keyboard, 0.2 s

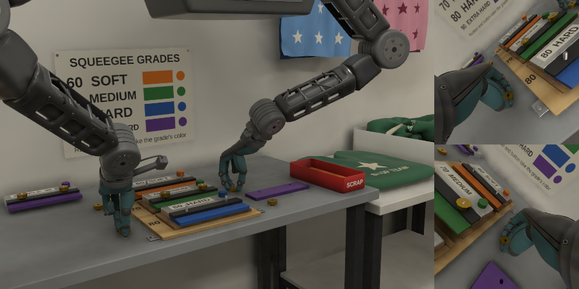R 34 370 1198, 0 100 0, -72 0 70, 17, tips 15 31 124, 24 63 125, 6 62 125, -10 40 61. L -212 370 924, -1 100 0, 35 0 -93, 16, tips 15 -31 124, 24 -63 126, 6 -62 125, -10 -40 60. Base. Camera 1236, -1 21 98, 100 3 0

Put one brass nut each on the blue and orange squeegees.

R> d1 r7 x15 thumb 0 2 0 index 0 -2 -1 middle 0 -1 0 ring 0 0 -2 L> r8 s1 x15 thumb 0 1 0 ring 0 -1 -3
